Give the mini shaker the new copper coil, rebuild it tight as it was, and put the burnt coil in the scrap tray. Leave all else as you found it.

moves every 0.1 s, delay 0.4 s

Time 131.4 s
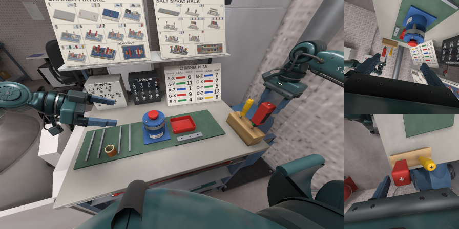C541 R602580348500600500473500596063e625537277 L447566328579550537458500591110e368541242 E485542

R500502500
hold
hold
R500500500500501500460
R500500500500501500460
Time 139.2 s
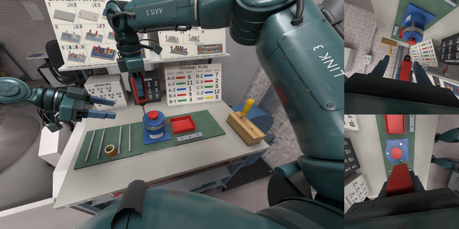C541 R466559346500600500543500410042e534499312 L447564329578550537458499591064e368540243 E485542

R500507500
R500508501
hold
hold
hold
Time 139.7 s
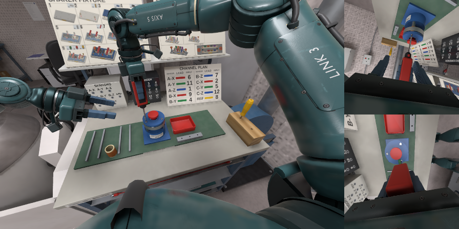C541 R466562346500600500542500409042e534500313 L447564329578550537458499591064e368540244 E485542

R500509501
hold
hold
hold
hold
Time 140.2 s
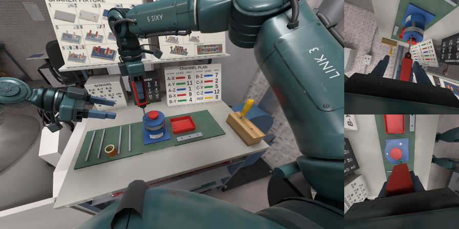C541 R466561346500600500542500409042e534500313 L447564329578550537458499591064e368540244 E485542

hold
hold
hold
R500509501
hold
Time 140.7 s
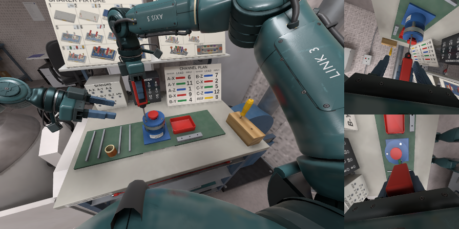C541 R466561346500600500542500409042e534500313 L447564329578550537458499591064e368540244 E485542

hold
hold
R500508501
hold
hold
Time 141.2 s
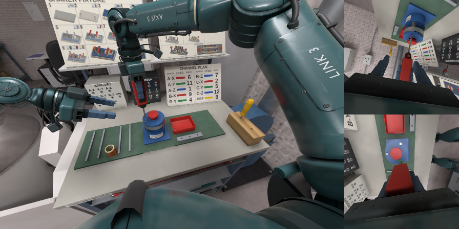C541 R466561346500600500542500409042e534500313 L447564329578550537458499591064e368540244 E485542

hold
hold
hold
hold
R500509501
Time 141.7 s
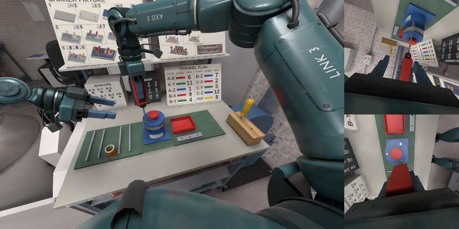C541 R466561346500600500542500409042e534500313 L447564329578550537458499591064e368540244 E485542

hold
hold
hold
hold
hold
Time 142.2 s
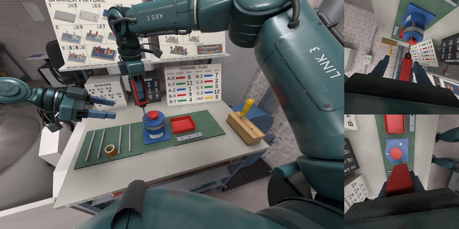C541 R466561346500600500542500409042e534500313 L447564329578550537458499591064e368540244 E485542

hold
hold
R500509501
hold
hold
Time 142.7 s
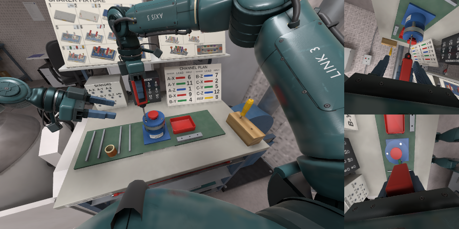C541 R466561346500600500542501409042e534500313 L447564329578550537458499591064e368540244 E485542

R500500500
R500490500
R500482500
R500479501
R497484511
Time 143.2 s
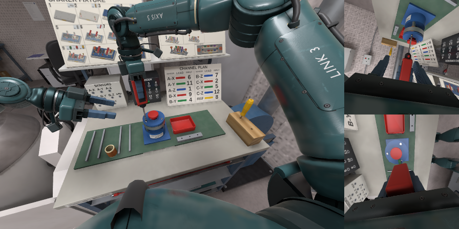C541 R466561346500600500542500409042e534500313 L447564329578550537458499591064e368540244 E485542

R495490523
R501494533
R510495536
R515496529
R515498519
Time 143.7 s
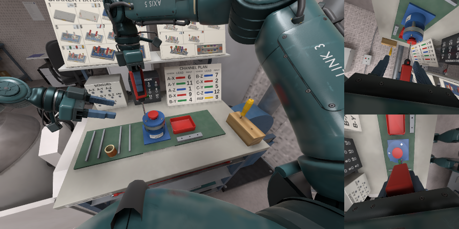C541 R465553350500600500543500410042e530501312 L447564329578550537458499591064e368540244 E485542

R509499509
hold
hold
R501510500
R501519500
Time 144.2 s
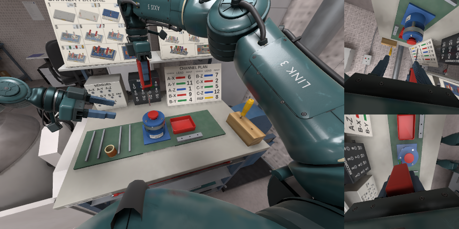C541 R471551364500600500543500410042e526506314 L447564329578550537458499591064e368540243 E485542

R501520500
R500514499
R500509499
R500507500
R500507500
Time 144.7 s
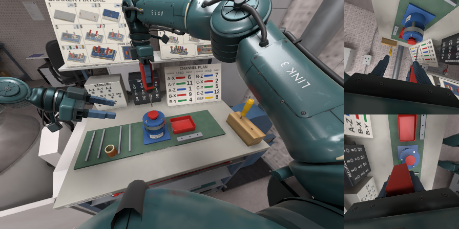C541 R471556365500600501543500409042e528507315 L447564329578550537458499591064e368540244 E485542

R500506500
R500506500
R500508500
hold
hold
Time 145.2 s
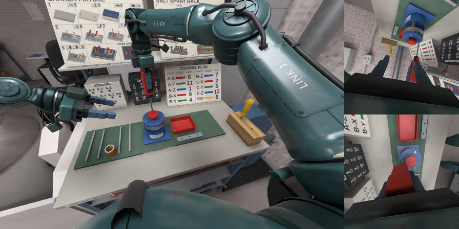C541 R471562365499600500542500409042e530509316 L447564329578550537458499591064e368540244 E485542

R500507501
hold
hold
R500508501
R500509501
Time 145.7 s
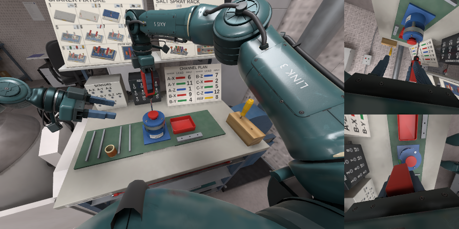C541 R471562365499600501542501409042e530509317 L447564329578550537458499591064e368540244 E485542

hold
hold
hold
hold
hold
